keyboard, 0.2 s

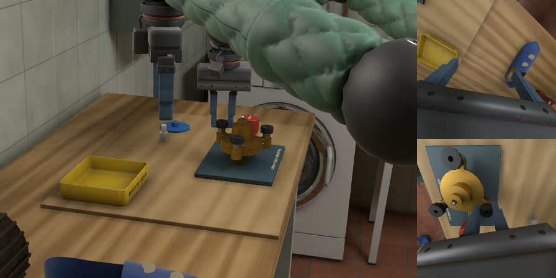R 46 454 1410, 0 100 0, -100 0 0, 24. L -61 306 1046, 0 100 0, 14 0 -99, 110. Camera 553, 1 33 94, 100 -4 0

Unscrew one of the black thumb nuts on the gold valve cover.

R> d1 q23 x7 L> w1
